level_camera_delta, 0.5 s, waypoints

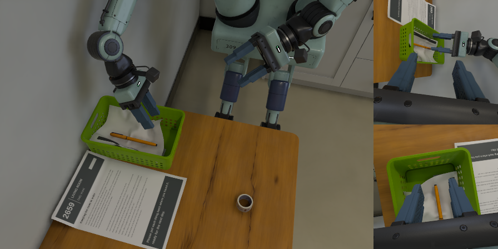R -84 713 558, 42 87 -24, -25 -14 -96, 42. L 132 590 611, -83 44 -35, -54 -79 30, 60. Camera 845, 1 80 60, 100 -2 0

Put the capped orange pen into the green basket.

R544442529500500500507 L500500500
